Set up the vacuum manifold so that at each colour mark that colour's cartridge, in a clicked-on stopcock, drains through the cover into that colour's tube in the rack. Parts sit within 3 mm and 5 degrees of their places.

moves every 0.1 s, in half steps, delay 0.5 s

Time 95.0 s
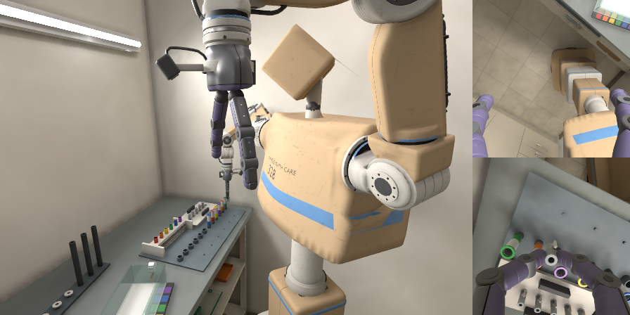C514 R487631562500600498504498400008t500487645i500512646e528525558 L499523337500600500467500594126t500575646i500426647e553466343

R452548530
R475548518
R492536507
R503518503
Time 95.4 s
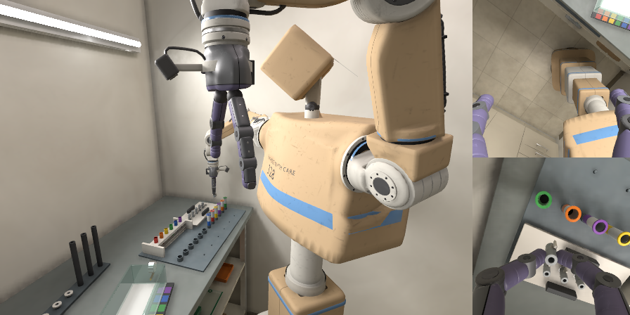C514 R468631573500600497504497400008t500487645i500512646e511532557 L498523337500600500467500594126t500575646i500426647e553466343

hold
hold
R501496497
hold
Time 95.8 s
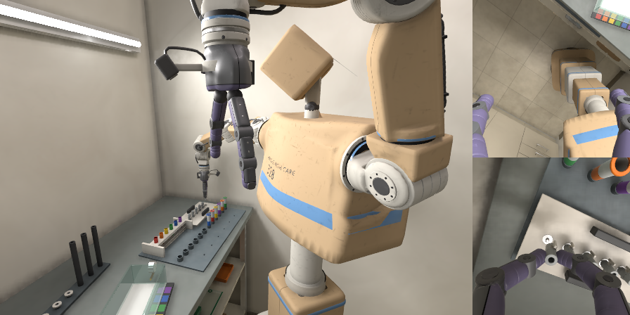C514 R456640580500600497504497400008t500487645i500512646e494544550 L498523337500600500467500594126t500575646i500426647e553466343

hold
R503500497
R505506496501502497500
R505508496
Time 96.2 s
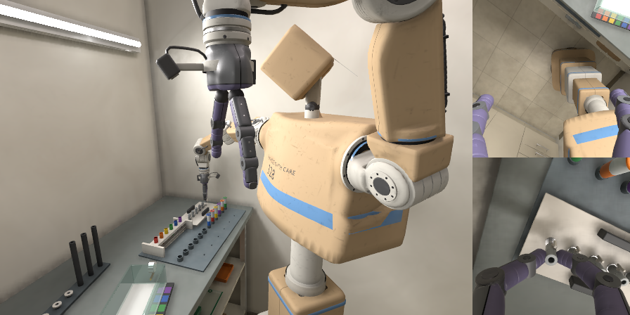C514 R456643581500600498504498400008t500487645i500512646e492545549 L499523337500600500467500594126t500575646i500426647e553466343

R503506497
R504506499
R506506498
hold
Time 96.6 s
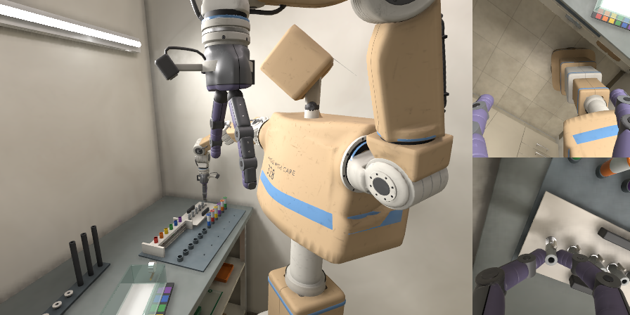C514 R456643580500600498504498400008t500487645i500512646e492546549 L498523337500600500467500594126t500575646i500426647e553466343

hold
hold
R504500499t500513494i500480490
R504504499t500524487i500466479
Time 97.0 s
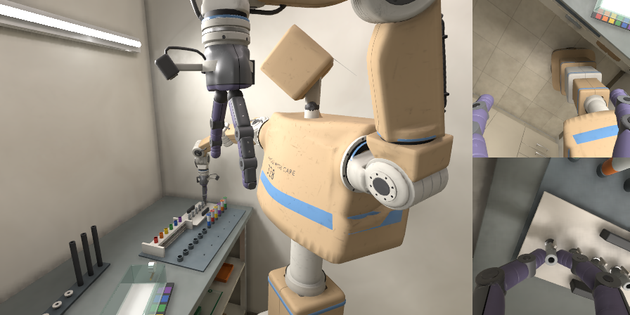C514 R456646580501600498503498400008t500487645i500512646e490548548 L498523337500600500467500594126t500575646i500426647e553466343

R504508499t500533478i500454464
R504510499
R504514500
R503518501501498502500t500531480
R502516499i500454464
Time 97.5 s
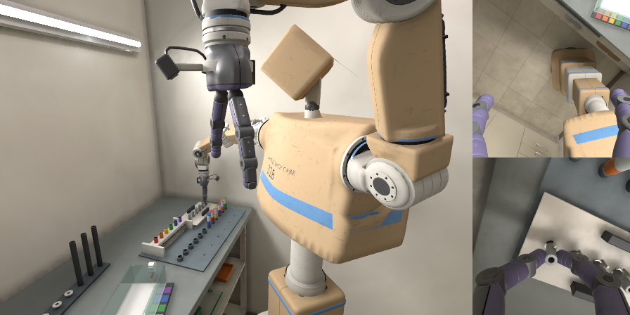C514 R456647580501600498503498400007t500487645i500512646e490548547 L498523337500600500467500594126t500575646i500426647e553466343

R503516497
hold
hold
hold
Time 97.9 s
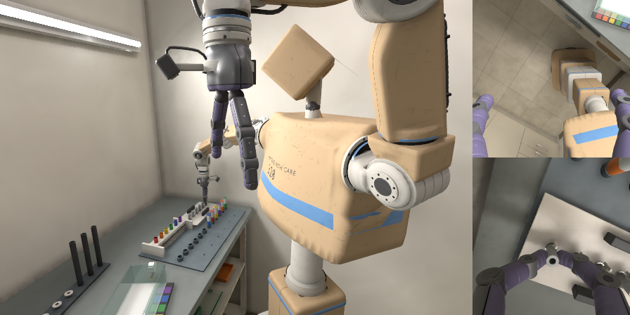C514 R456648581501600498503498400005t500490644i500512645e489551546 L499523336500600500467500594126t500575646i500426647e553466343

R503502497
R503490497
R503490497
hold
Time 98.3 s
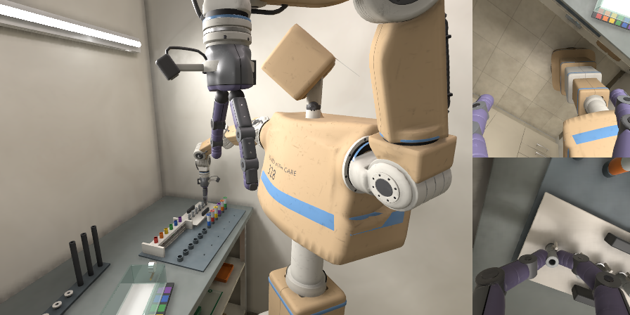C514 R456648581500600498504498400005t500490644i500511645e490550547 L499523337500600500467500594126t500575646i500426647e553466343

R503490497
hold
hold
hold
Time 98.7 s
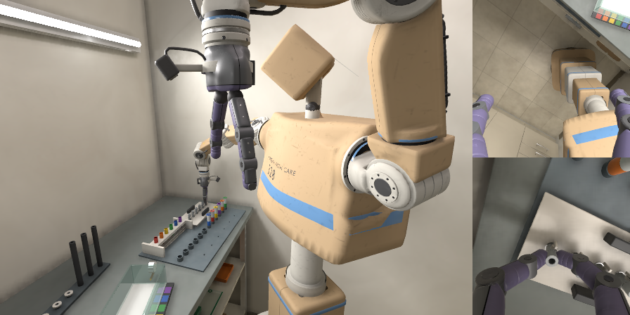C514 R456648581500600498504498400005t500489644i500511645e491549547 L498523337500600500467500594126t500575646i500426647e553466344

R503498497t500522488i500467480
Rt500505498i500491497
Rt500499500i500501500
hold
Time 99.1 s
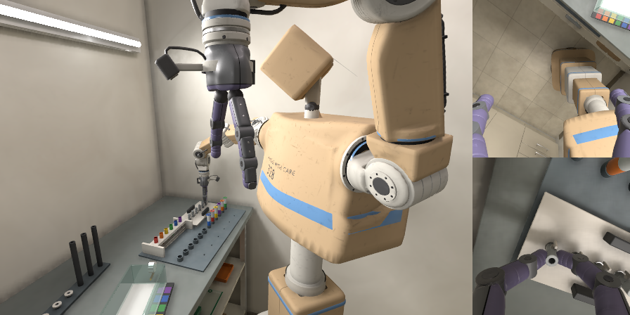C514 R456647581501600498504498400005t500489644i500511645e491548548 L498523337500600500467500594126t500575646i500426647e553466343

R505482496t500499499i500502499
R504464494t500497499i500503499
R508446482500490500500t500490500i500511500
R514440464500478500500t500490501i500510501
R520454447500470500500
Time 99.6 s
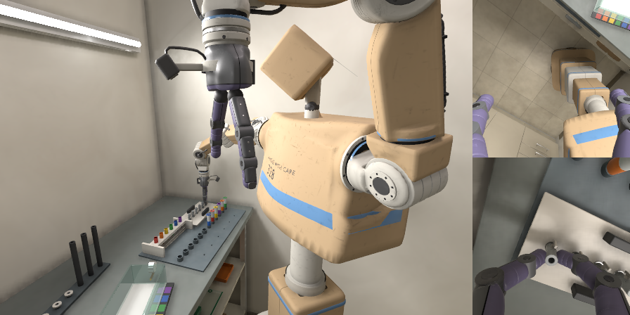C514 R456647581501600498504498400010t500486645i500513646e491548548 L498523337500600500467500594126t500575646i500426647e553466343

R522474435499466498500
R523488433497464499500t500499501
R521494434498464501500e525492509
R521498438498466501500
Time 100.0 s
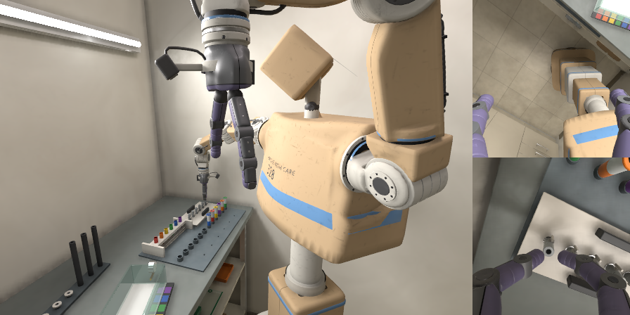C514 R457639578501600499509499400023t500480645i500519645e498540552 L498523337500600500467500594126t500575646i500426647e553466343

R521498438498466501500
R523496437500464500500
R521496434500464500500
R523496428498468501500
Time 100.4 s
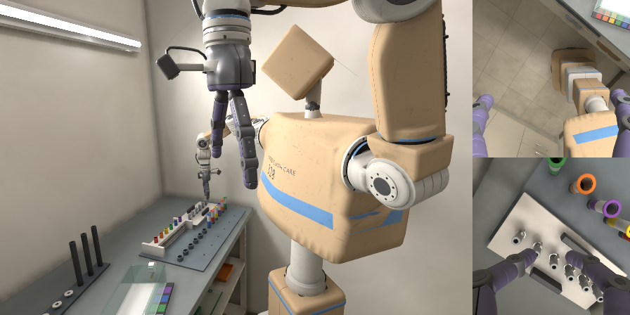C514 R460634567501600499531499405032t500475645i500524646e504535555 L499523337500600500467500594126t500575646i500426647e553466343

R523498427498470501500
R521498438500478500500
R515498455499488498500
R510496477
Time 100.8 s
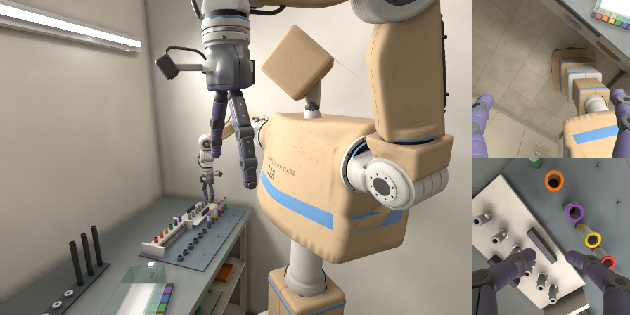C514 R465634552501600500558499419032t500475646i500524646e509533557 L498523337500600500467500594126t500575646i500426647e553466343

R505496491
hold
hold
R504508499
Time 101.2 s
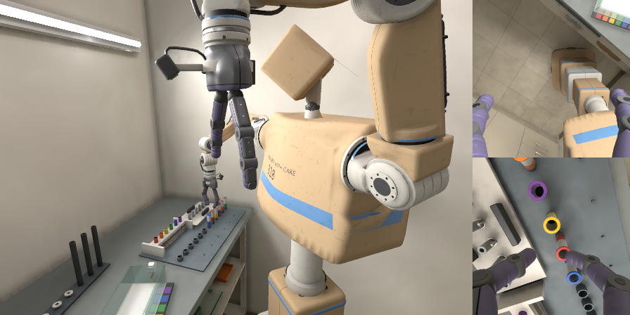C514 R469634538501600500573499431032t500475646i500524646e509533556 L498523337500600500467500594126t500575646i500426647e553466343

R504518499
R504526499
R501530497501498502500t500505500i500496501
R502526499
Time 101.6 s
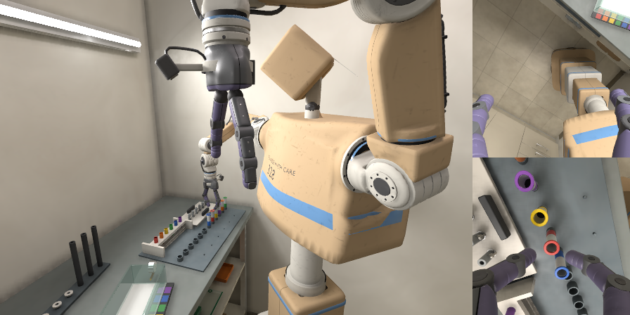C514 R470634536501600499573499432032t500475646i500524646e508533556 L498523337500600500467500594126t500575646i500426647e553466343

R504516499t500505500i500496500
R504506499t500505500i500494500
Rt500505500i500494500
Rt500505500i500495500
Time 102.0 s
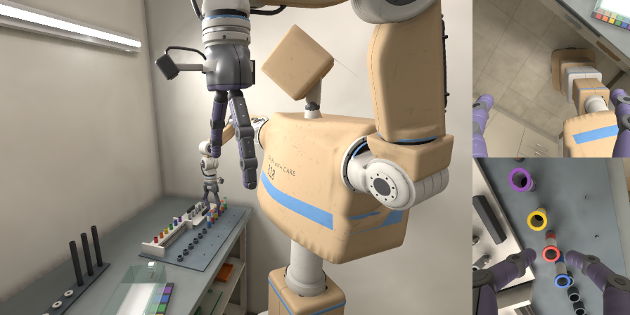C514 R470640536501600499574499432031t500476646i500523646e506535556 L498523337500600500467500594126t500575646i500426647e553466343

Rt500505500i500494500
Rt500505500i500494500
R502494499t500503499i500495498
R501482497t500509496i500486494
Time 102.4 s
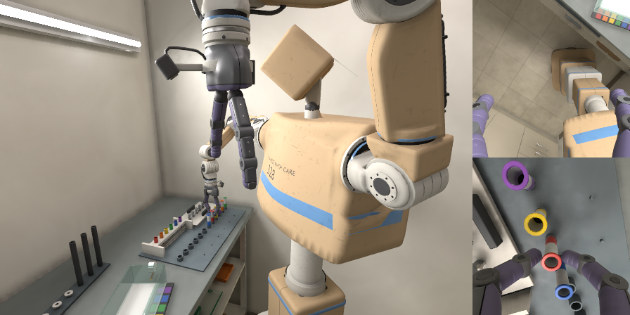C514 R470643536501600499574499433017t500483646i500517647e505536555 L498523337500600500467500594126t500575646i500426647e553466343

R499466498t500514492i500478488
R487444499t500516492i500477488
R468434502t500516492i500476488
R439450505t500516493
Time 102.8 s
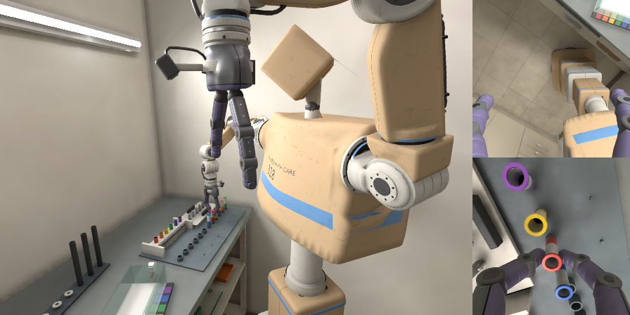C514 R470643536501600499574499433012t500486647i500514648e505535555 L498523337500600500467500594126t500575646i500426647e553466343

R414470506
R406486507
R412494507
R433496505
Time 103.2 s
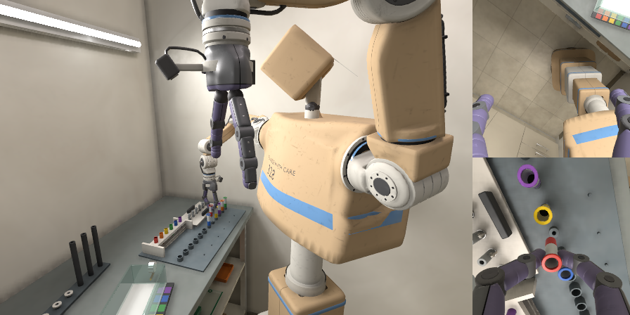C514 R466633536500600499574499433009t500487645i500513646e507533556 L499523337500600500467500594126t500575646i500426647e553466343

R458496502
R482496498
hold
R502498499
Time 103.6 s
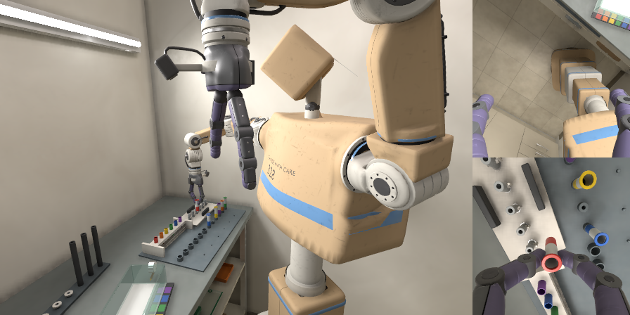C514 R447629538501600499574498433009t500487645i500513646e494539551 L498523337500600500467500594126t500575646i500426647e553466343

R503498501
hold
hold
hold
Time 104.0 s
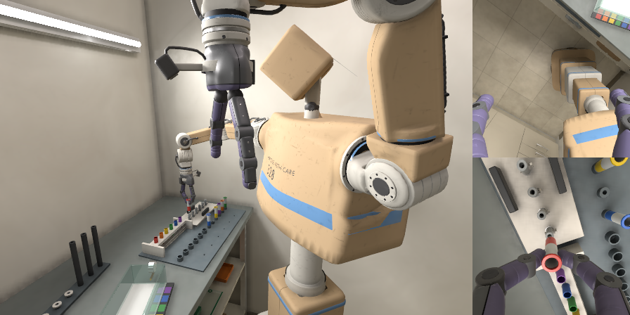C514 R441629538501600499574499433009t500487645i500513646e489541548 L498523337500600500467500594126t500575646i500426647e554466343

R504500499
R503504501499500498500
R503506501
R502506499
R503508497
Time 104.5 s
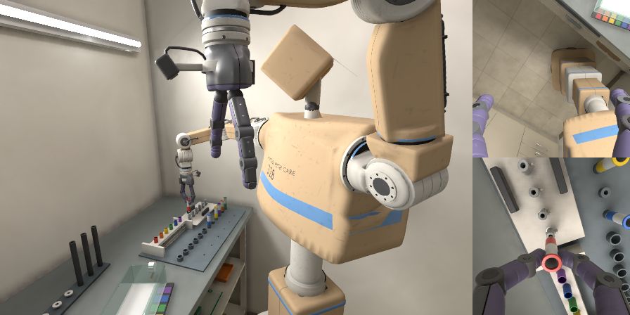C514 R441629538501600499574499433009t500487645i500513646e489541548 L498523337500600500467500594126t500575646i500426647e553466343

R505510496
R504512499
R502510499
R504504499
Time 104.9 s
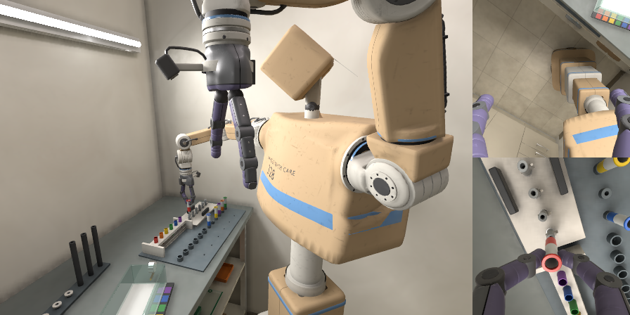C514 R441630539502600499574498433009t500487645i500513646e488542547 L498523337500600500467500594126t500575646i500426647e553466343

hold
hold
hold
R502496499t500508497i500488495
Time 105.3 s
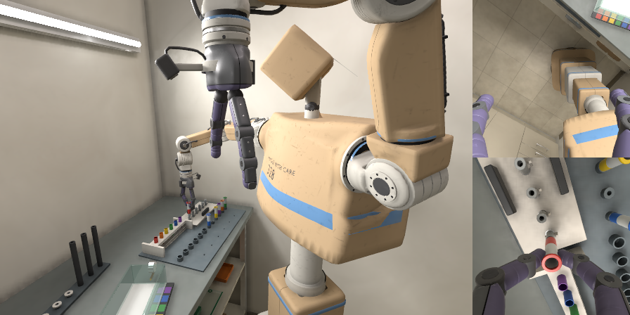C514 R441634538502600499574498433009t500487645i500513646e488543547 L498523337500600500467500594126t500575646i500426647e553466343

R502494499t500500501i500499500
Rt500498500i500502500
R504492499t500496500i500504500
R504480499t500490499i500510499
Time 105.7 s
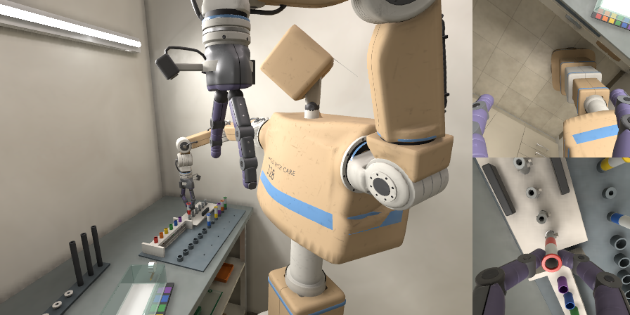C514 R441634538502600499574498433009t500487645i500513646e488543547 L498523337500600500467500594126t500575646i500426647e553466343

R504464499t500490500i500510500
R510444503t500494500i500507500
R516432507
R513452506
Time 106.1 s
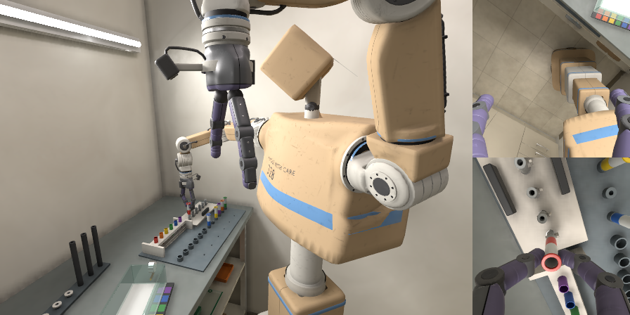C514 R441634538502600499574498433015t500484646i500515647e488543547 L498523337500600500467500594126t500575646i500426647e553466343

R507480502
hold
hold
R503496497
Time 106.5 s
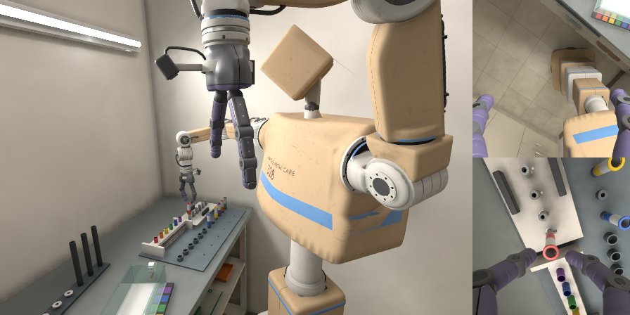C514 R442623539501600499574498433032t500475646i500524646e491539549 L498523337500600500467500594126t500575646i500426647e553466343

hold
R504498499e497492499 L506494498e500496500
Re495488498 L504488499e498488501
Re495484498 L504480499e496480501
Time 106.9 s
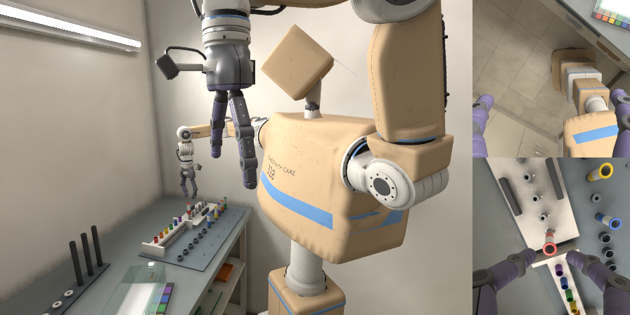C514 R442621540502600499574498433033t500475646i500524646e491539549 L498523337500600500467500594126t500575646i500426647e553466343

Re494480496 L504472499e496474501
Re494476496 L504466499e496468501
R504498499e493474494 L504462499e496466501
Re491474495 L504460499e494464502
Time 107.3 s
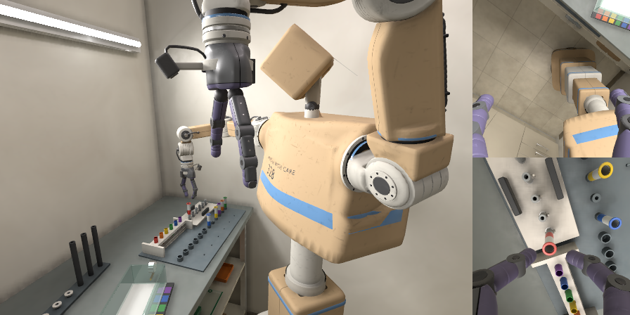C514 R442621540502600499574498433033t500475646i500524646e491537549 L498521337500600500467500594126t500575646i500426647e554465343

Re491474495 L504460499e496462501
Re491474493 L504462499e496464500
R504496499e491478495 L506464498e496468501
Re493480494 L506468498e494472502
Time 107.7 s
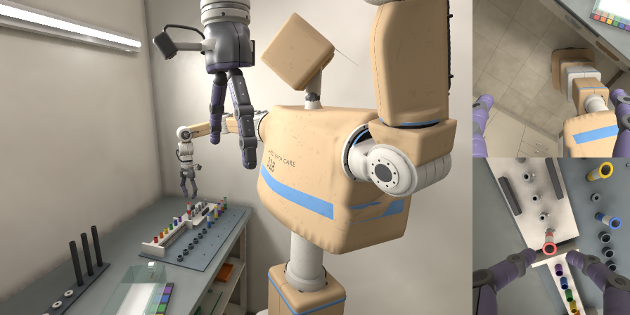C514 R442621540502600499574498433033t500475646i500524646e490534549 L498516337500600500467500594126t500575646i500426647e554460343

Re493486494 L504476499e494478502
R502494499 L504482499e495484504
Le495494504
hold
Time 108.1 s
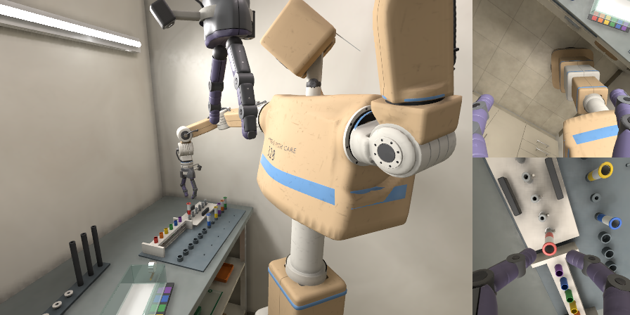C514 R442621540502600499574498433033t500475646i500524646e489528547 L498507337500600500467500594126t500575646i500426647e554452343

hold
hold
R536480520
R568466542
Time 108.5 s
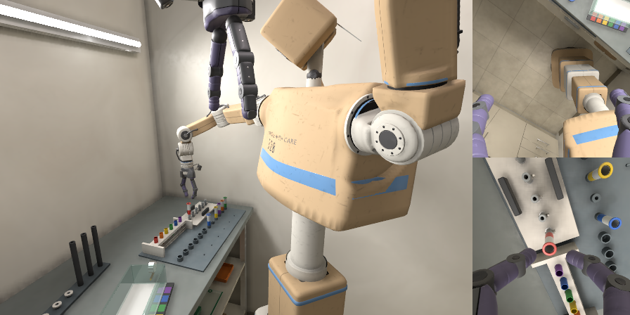C514 R442621540502600499574498433033t500475646i500524646e487524546 L498503337500600500467500594126t500575646i500426647e554446343

R585474550 L506496500
R589488555
R586496554
R586498554
R583510551
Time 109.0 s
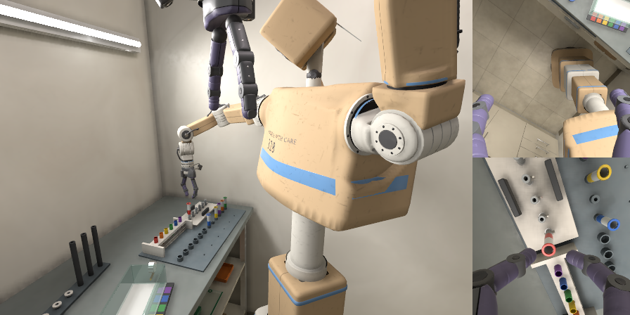C514 R447619543502600499574498433033t500475646i500524646e494521551 L498503337500600500467500594126t500575646i500426647e554446343

R577528547501500502500e535488508
R560552537
R539566523
R520558512
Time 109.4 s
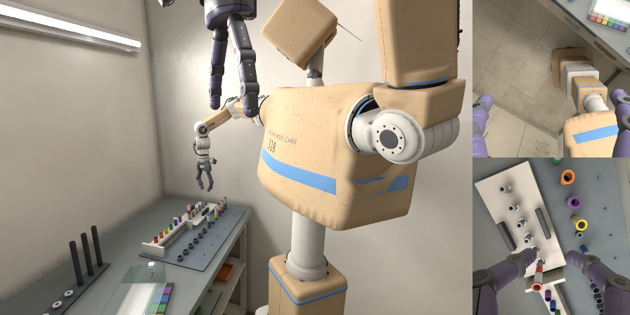C514 R465617555502600499574498433033t500475646i500524646e509512556 L499503337500600500467500594126t500575646i500426647e553446344

R507540502
R504520499
hold
hold
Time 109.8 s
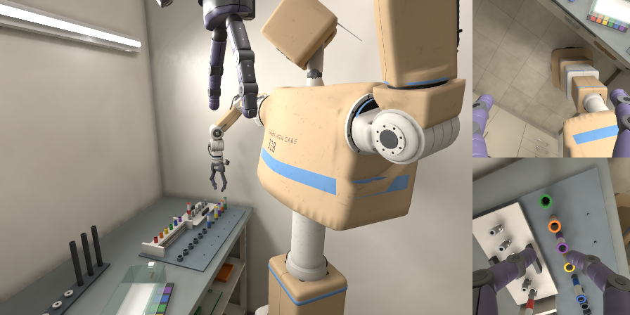C514 R478624564501600499574499433033t500475646i500525646e513511557 L499503337500600500467500594126t500575646i500426647e553446343

R504496499
R504498499
R504508499
R505518496
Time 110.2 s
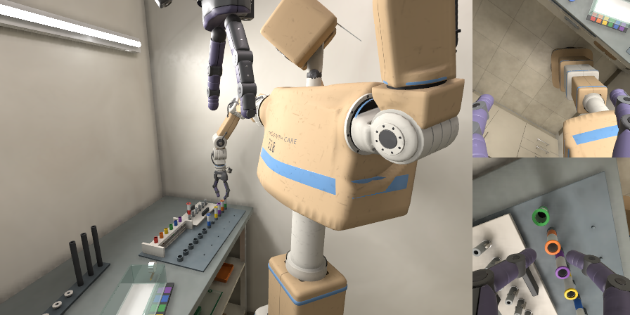C514 R480635566501600499574498433033t500475646i500525646e508516556 L498503337500600500467500594126t500575646i500426647e553446343

R505526496
R504528499t500505500i500495500
R504524499
R504516499t500505500
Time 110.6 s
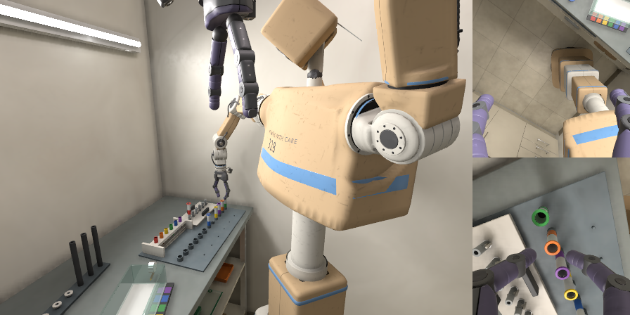C514 R481635566501600499574499433033t500475646i500525646e508516556 L498503337500600500467500594126t500575646i500426647e553446343

R502506499t500505500i500495500
R502500499t500505500
Rt500505500i500495500
Rt500505500i500495500
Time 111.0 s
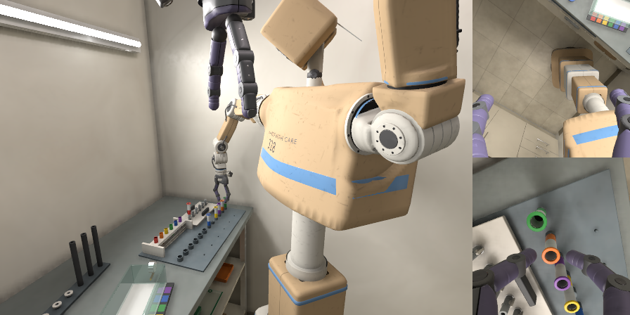C514 R481641565501600499574499433028t500478646i500522646e503520555 L498503337500600500467500594126t500575646i500426647e553446343

Rt500505500i500495500
R503494497t500502499i500497499
R501480497t500508496i500487494
R499462498t500513493i500479490
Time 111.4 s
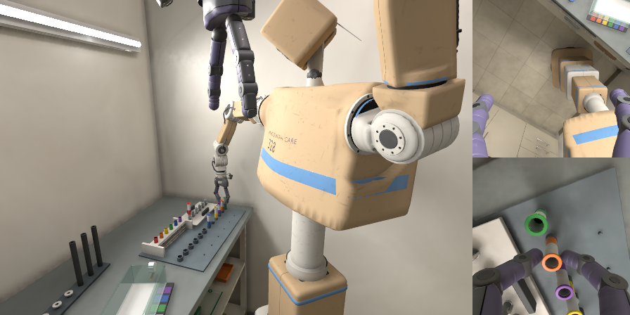C514 R481643565501600499574499433018t500483646i500518646e502521554 L498503337500600500467500594126t500575646i500426647e553446343

R486444491t500515493i500477489
R469434482t500515493
R443448469
R419470459
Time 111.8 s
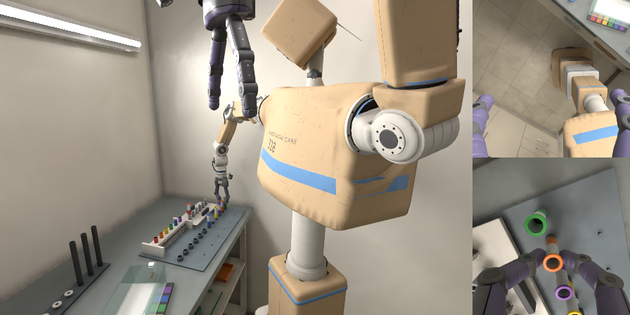C514 R481643565501600499574499433012t500487646i500515647e503520555 L498503337500600500467500594126t500575646i500426647e553446343

R409488454
R406494453
R411496455
R421496458
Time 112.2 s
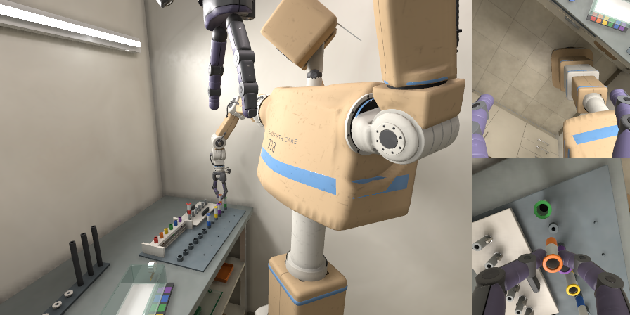C514 R476631563501600499574499433009t500488645i500514646e507516556 L499503337500600500467500594126t500575646i500426647e553446343

R439496466
R463498478
R480498488
hold
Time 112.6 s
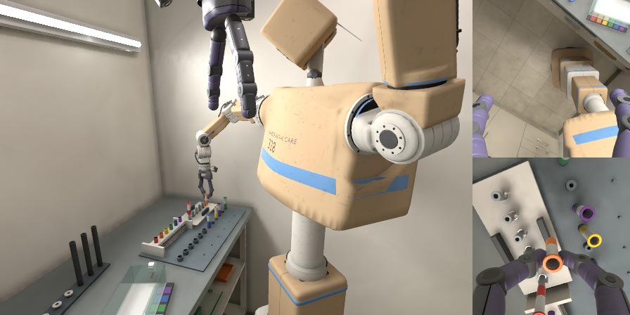C514 R456629553501600499574499433009t500488645i500514646e495522551 L498503337500600500467500594126t500575646i500426647e553446343

hold
R504496499
R504496499
R504500499
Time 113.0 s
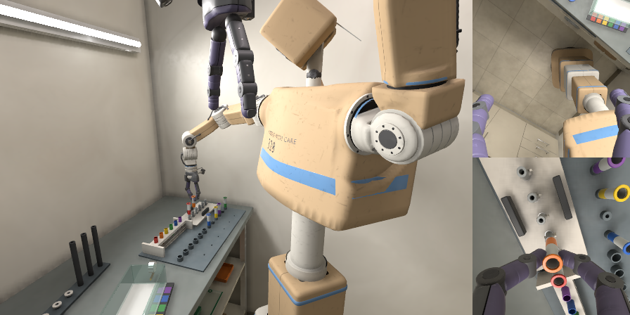C514 R444629547501600499574498433009t500488645i500514646e487526546 L498503337500600500467500594126t500575646i500426647e554446343

R503506501497500499500
R503508501
R504506499
R503508497e486504493
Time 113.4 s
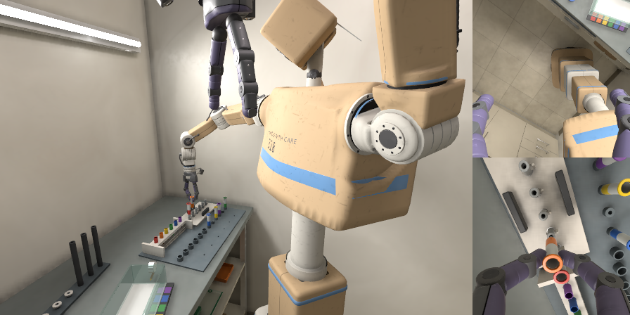C514 R444629547501600499574499433009t500488645i500514646e487526546 L498503337500600500467500594126t500575646i500426647e554446343

R504510499
R504510499
R504510499
hold
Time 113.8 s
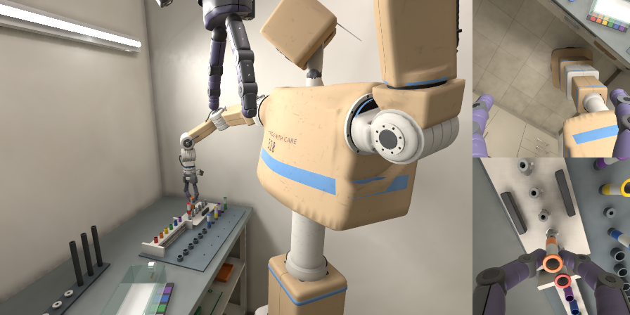C514 R444631547502600498574497433009t500488645i500514646e486528545 L498503337500600500467500594126t500575646i500426647e554446343

hold
R504498499
hold
Rt500511496i500483493
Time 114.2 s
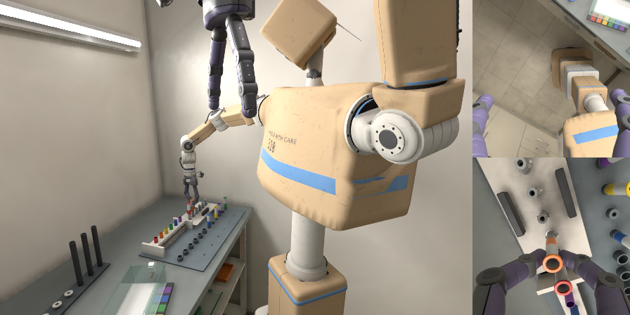C514 R444634547502600498574497433009t500488645i500514646e485528544 L498503337500600500467500594126t500575646i500426647e554446343

R504496499t500504499i500494498
R504494499t500499500i500501500
Rt500497500i500503500
R502494499t500495500i500505500
R503482497t500489500i500510500
R503466497i500508500
R507446497t500494500i500505500
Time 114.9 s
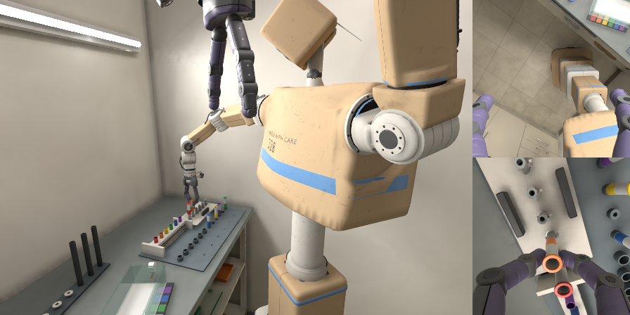C514 R444634547502600498574497433011t500487646i500514646e485529544 L498503337500600500467500594126t500575646i500426647e553446343

R516432498
R540430497
R563442496
R584462495
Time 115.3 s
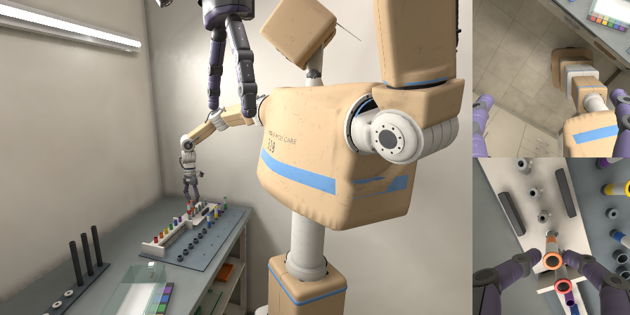C514 R444632547502600498574498433026t500479646i500522646e485528544 L498503337500600500467500594126t500575646i500426647e554446343

R592488494
R590518494500500500500
R578542495
R554560496
